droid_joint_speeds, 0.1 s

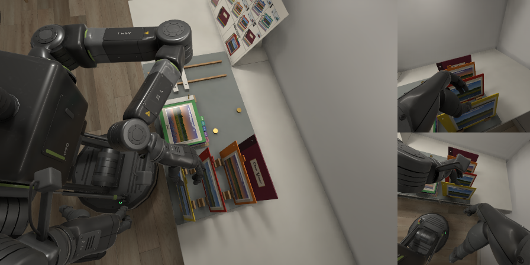R joints 131 64 -72 130 127 -102 84, 251 -190 1104, -43 22 -88, 90 -1 -44, 96, tips 15 -12 123, 23 106 124, 6 106 125, -10 40 66, -22 39 60. L joints 103 11 -80 116 52 -97 129, 446 -98 1007, 19 -46 -87, -94 -34 -3, 25, tips 15 -27 125, 24 -67 125, 7 -67 125, -10 -40 66, -22 -39 59. Torso joints 214. Base. Camera 426 -155 1592, 6 33 -94, 99 8 9

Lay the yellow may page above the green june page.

[0.00, 0.00, 0.00, 0.00, 0.00, 0.00, 0.00, 0.00, 0.000, 0.000, 0.000, 0.000, 0.000, 0.000, 0.000, 0.000, 0.000, 0.000, 0.000, 0.000, 0.000, 0.000, 0.000, -0.04, 0.00, -0.03, 0.01, -0.05, 0.01, 0.02, 0.85, 0.000, 0.000, 0.000, 0.000, 0.000, 0.000, 0.000, 0.000, 0.000, 0.000, 0.000, 0.000, 0.000, 0.000, 0.000, 0.000, 0.000, 0.000, 0.00]
